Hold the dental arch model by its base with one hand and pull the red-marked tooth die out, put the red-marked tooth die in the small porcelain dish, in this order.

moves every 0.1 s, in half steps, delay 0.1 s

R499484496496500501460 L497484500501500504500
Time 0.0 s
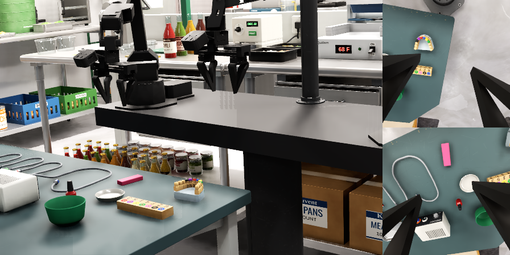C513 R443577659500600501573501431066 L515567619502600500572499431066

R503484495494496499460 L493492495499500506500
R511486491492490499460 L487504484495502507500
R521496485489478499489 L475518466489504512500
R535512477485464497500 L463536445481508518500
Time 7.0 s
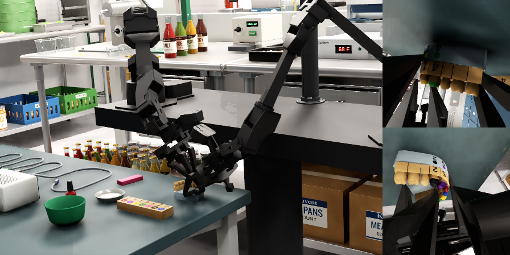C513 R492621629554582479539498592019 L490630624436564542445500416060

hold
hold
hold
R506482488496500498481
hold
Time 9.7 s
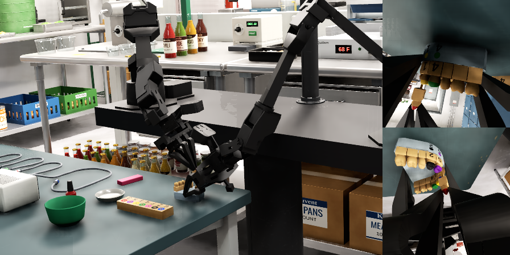C513 R493614630555581479539498592008 L490630623436564542445500416060

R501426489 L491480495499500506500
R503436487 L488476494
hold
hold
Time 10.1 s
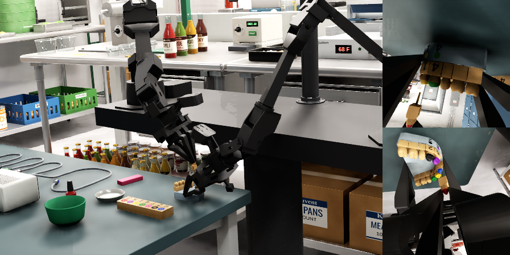C513 R493610630554581479539497592008 L490630623436564542445500416060

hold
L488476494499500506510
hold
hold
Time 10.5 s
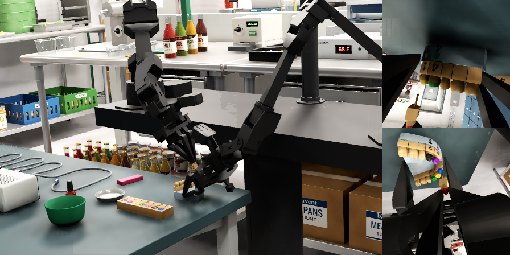C513 R493610630554581479539497592008 L490630623436564542445500417066

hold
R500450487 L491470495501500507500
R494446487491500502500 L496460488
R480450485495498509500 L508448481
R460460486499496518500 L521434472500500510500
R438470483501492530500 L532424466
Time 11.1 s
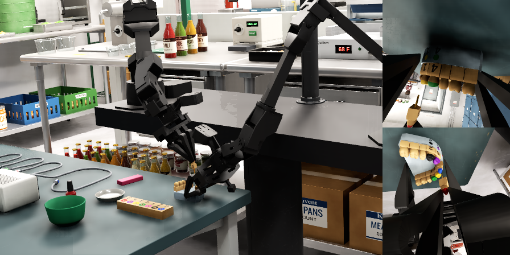C513 R492610630553582480539497592008 L491629622436564542445500417066

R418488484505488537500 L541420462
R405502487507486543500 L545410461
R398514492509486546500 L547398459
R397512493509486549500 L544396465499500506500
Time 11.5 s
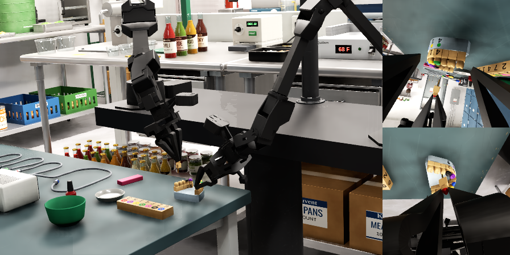C513 R482610630538591487534500594008 L499621617435563542445499417066

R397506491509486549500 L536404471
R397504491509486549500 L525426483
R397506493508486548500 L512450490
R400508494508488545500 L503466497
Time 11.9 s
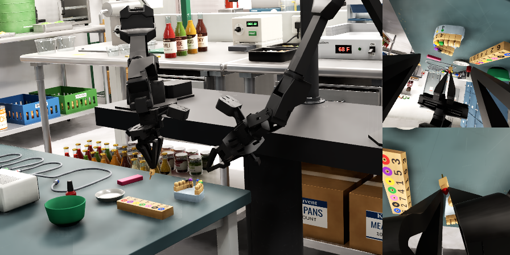C513 R466614630513599496526501597008 L506610612435563542445499416066

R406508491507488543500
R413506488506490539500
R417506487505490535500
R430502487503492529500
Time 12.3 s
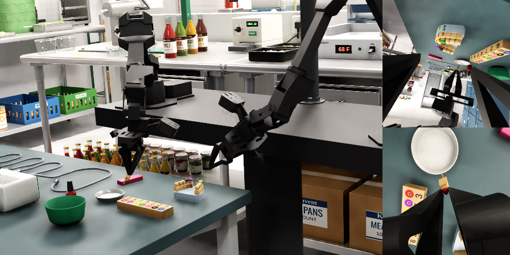C513 R451618630490599502519500598008 L507609612435563542445499417066

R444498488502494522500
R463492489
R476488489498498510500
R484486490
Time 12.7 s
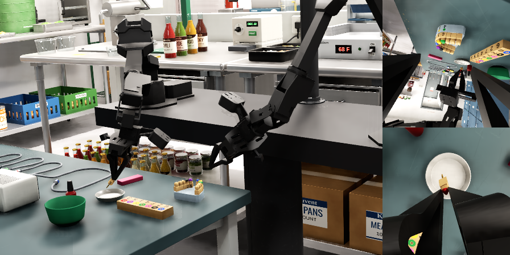C513 R442620630477597505515499599008 L507609612435563542445499417066

hold
hold
hold
R496494495497500500500
R497504500
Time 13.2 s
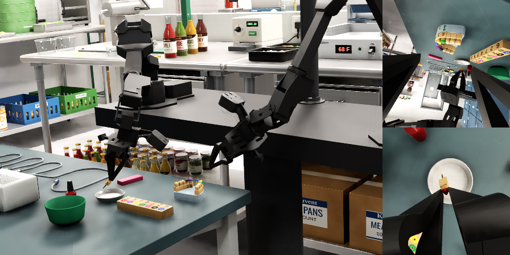C513 R441621630475597505515499599008 L507609612435563542445499417066

R497516503
R498524504498500501500
R501526504
R505526503498500501500
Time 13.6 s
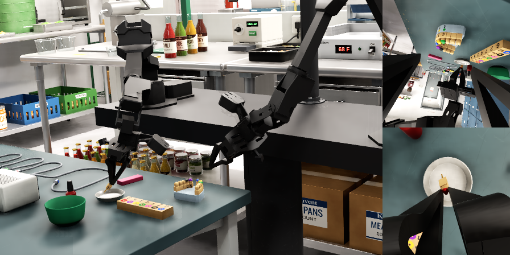C513 R441624631475597505514498599008 L507609612435563542445499417066

R511516494
R513508487496498501500
R513506484
R507502484
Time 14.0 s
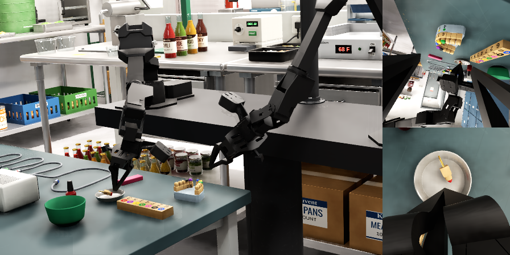C513 R442629632475597506514498599000 L507608612435563542445499417066

R505496483493500501500
R503492485
hold
hold
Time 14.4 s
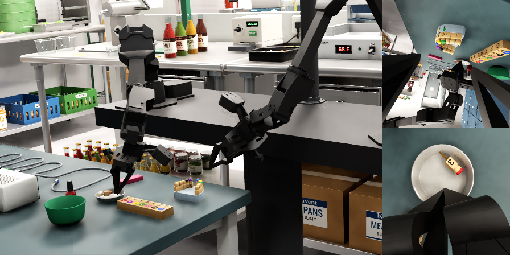C513 R443630631475597505514499599000 L507608612435563542445499417066

R500476487 L492486499500500503500
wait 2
L492486499499500506500
hold
R499476486493500501519
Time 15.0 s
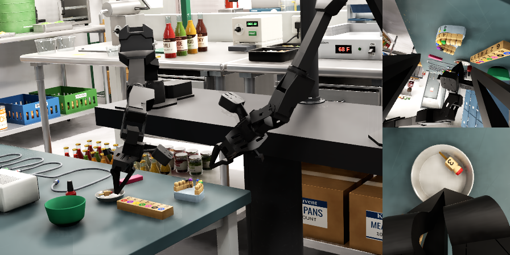C513 R443630631475597505515498599000 L507609612435563543445499417066

hold
hold
L493486501
R500474487
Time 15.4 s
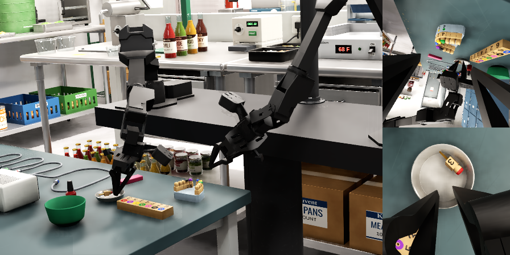C513 R443631631475597505514499599019 L507608612435563542445499417066

R499464486
R499448486
R502424490492498499500
R505398496
R506372508
R508360519490500500521
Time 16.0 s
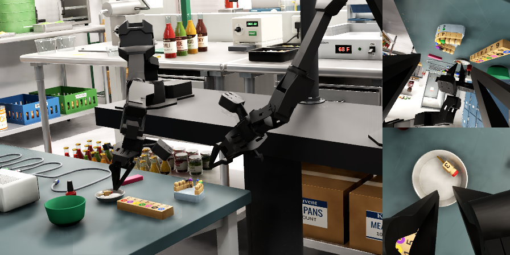C513 R443626633475597505514498599019 L507608612435563542445499417066

R509370527
R506390523
R506418513
R503440503
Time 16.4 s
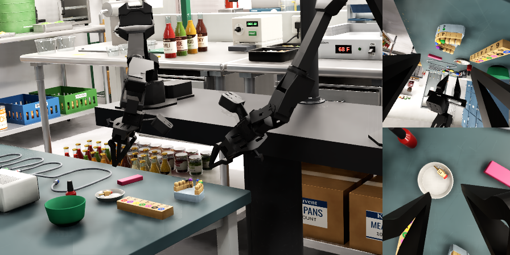C513 R444612638475597505514499599040 L507608612435563542445499417066

hold
hold
hold
hold
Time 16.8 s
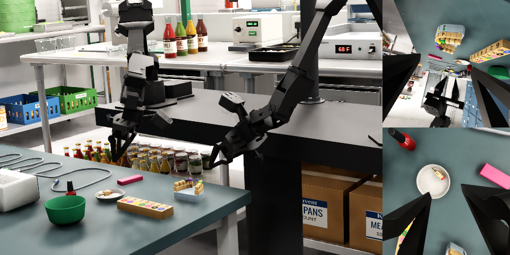C513 R444610639475597505514499599040 L507608612435563542445499417066

hold
hold
hold
hold
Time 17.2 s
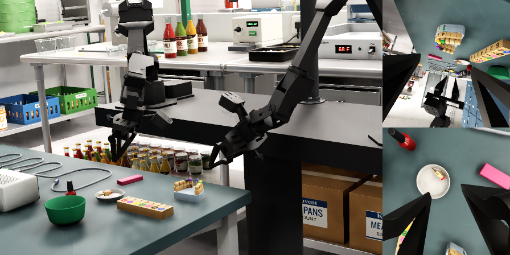C513 R444610639475597505514498599040 L507608612435563542445499417066

hold
hold
hold
hold
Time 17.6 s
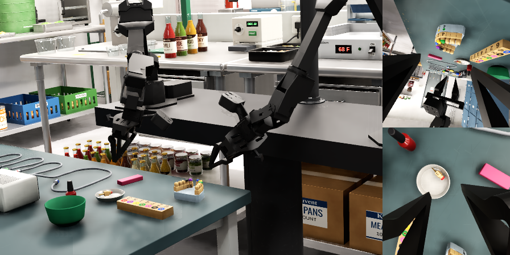C513 R444610639475597505514498599040 L507608612435563542445499417066

done
